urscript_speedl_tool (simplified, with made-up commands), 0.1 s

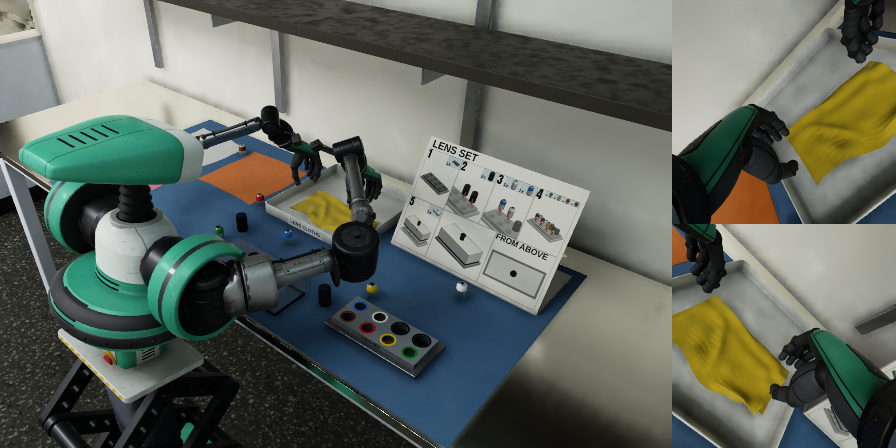R 53 818 1344, -7 100 -2, 50 5 87, 39, tips 14 20 125, 21 74 125, 4 74 125, -12 75 122, -28 77 110. L -90 822 1472, -3 100 -6, -81 -6 -59, 40, tips 15 -20 124, 21 -74 125, 4 -74 125, -13 -75 122, -28 -77 109. Base. Camera 906, 0 55 83, 100 0 0

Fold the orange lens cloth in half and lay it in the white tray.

right: speedl(in_tool([-0.005, 0.011, -0.011, -0.02, 0.00, 0.04]), a=5)
right: rq_move(145)
right: set_thumb([0.000, 0.000, 0.000])
right: set_index([0.000, 0.000, 0.000])
right: set_middle([0.000, 0.000, 0.000])
right: set_ring([0.000, 0.000, 0.000])
right: set_little([0.000, 0.000, 0.000])
left: speedl(in_tool([-0.002, -0.011, -0.005, 0.02, 0.01, -0.06]), a=5)
left: rq_move(144)
left: set_thumb([0.000, 0.000, 0.000])
left: set_index([0.000, 0.000, 0.000])
left: set_middle([0.000, 0.000, 0.000])
left: set_ring([0.000, 0.000, 0.000])
left: set_little([0.000, 0.000, 0.000])
set_base([0.000, 0.000, 0.00])
